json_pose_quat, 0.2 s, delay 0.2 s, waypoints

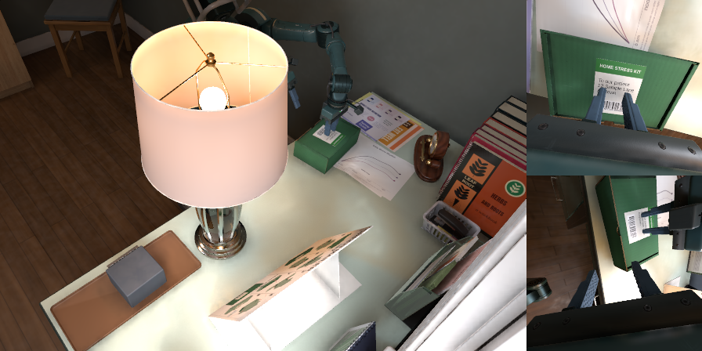R 395 37 160, 54 2 -84, 84 3 54, 56. L 550 91 98, 0 -1 -100, -2 -100 1, 28. Base. Camera 1081 -971 1136, -41 52 -75, 75 66 5
{"right": {"position": [0.395, 0.037, 0.160], "rotation": [0.196, 0.664, 0.691, 0.206], "gripper": 0.056}, "left": {"position": [0.550, 0.091, 0.098], "rotation": [0.006, 1.000, -0.008, -0.001], "gripper": 0.028}, "base": [0.000, 0.000, 0.000]}

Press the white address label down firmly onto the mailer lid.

{"right": {"position": [0.388, 0.033, 0.160], "rotation": [0.184, 0.669, 0.694, 0.192], "gripper": 0.057}, "left": {"position": [0.546, 0.091, 0.083], "rotation": [0.006, 1.000, -0.008, -0.003]}}
